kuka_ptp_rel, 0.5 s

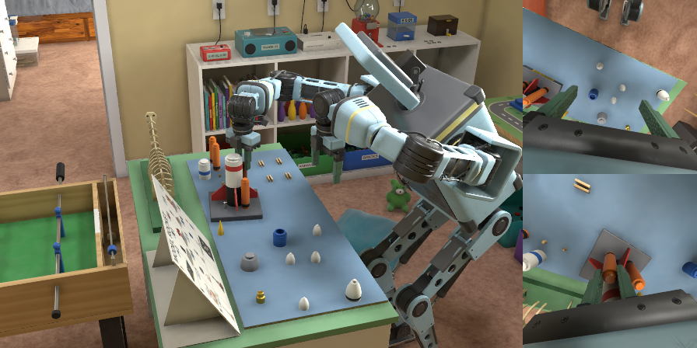R joints 132 45 -88 90 95 -96 20, 576 -275 153, 0 0 -100, -42 91 0, 25. L joints 148 21 -87 100 -67 97 -99, 455 45 261, 0 0 -100, 0 100 0, 110. Torso joints 279. Base. Camera 1271 1357 1096, -37 -79 -48, -91 42 0

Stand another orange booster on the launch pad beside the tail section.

R: PTP_REL {A1 -2.43, A2 0.40, A3 -0.41, A4 0.69, A5 -1.66, A6 2.15, A7 0.11}
R: GRIP(0.0)
L: PTP_REL {A1 -0.02, A2 -0.04, A3 -0.02, A4 -0.09, A5 -0.02, A6 0.01, A7 -0.05}
